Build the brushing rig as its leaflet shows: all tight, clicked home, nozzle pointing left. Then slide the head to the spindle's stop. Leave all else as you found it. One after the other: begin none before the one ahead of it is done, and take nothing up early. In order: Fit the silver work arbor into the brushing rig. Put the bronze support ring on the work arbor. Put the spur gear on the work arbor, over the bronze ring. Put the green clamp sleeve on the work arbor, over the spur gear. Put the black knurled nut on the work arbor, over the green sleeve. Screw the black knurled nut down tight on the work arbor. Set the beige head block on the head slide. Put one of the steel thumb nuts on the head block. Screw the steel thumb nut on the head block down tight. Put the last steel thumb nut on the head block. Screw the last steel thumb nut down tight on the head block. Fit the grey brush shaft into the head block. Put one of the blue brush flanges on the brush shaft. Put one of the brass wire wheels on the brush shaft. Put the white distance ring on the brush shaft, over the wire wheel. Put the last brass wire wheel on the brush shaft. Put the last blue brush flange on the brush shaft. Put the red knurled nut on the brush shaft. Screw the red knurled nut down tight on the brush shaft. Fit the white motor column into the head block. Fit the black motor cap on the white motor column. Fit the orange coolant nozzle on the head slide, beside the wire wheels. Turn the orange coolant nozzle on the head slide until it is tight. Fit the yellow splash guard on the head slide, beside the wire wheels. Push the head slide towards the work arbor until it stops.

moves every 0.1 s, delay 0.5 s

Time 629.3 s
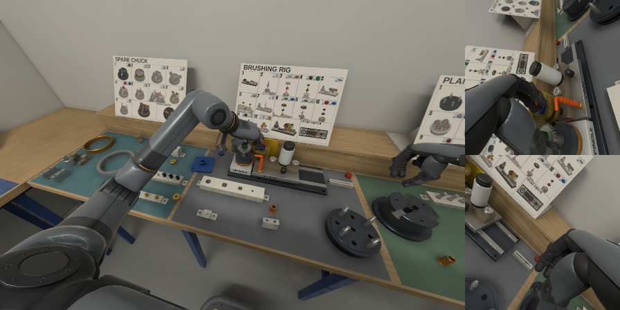C542 R611578316500600500509500600016t517531623i525563624m506563625r487540567e621529202 L512590359497594535403506475060t517492624i527415624m506415624r487460566e421590308 E515542

L447489497494481496500e488508483
L447489495494479496500e507526487
L447491493493478495500e521533491
L453493493494481495500e521526495
L463494494495485496500e515515498
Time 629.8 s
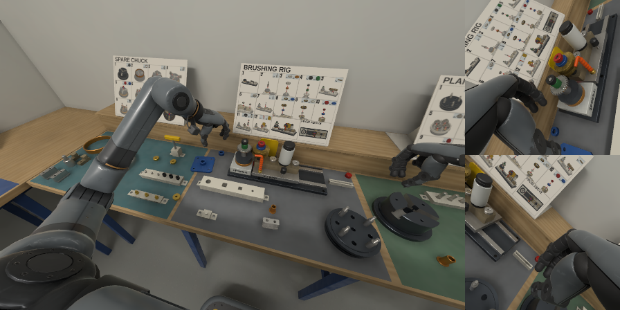C542 R611578316500600500509500600016t517531623i525563624m506563625r487540567e621529202 L481584365492598516422504438060t517492624i527415624m506415624r487460566e408587301 E515542

L477496496497490499500e508507500
L490498498
hold
hold
hold
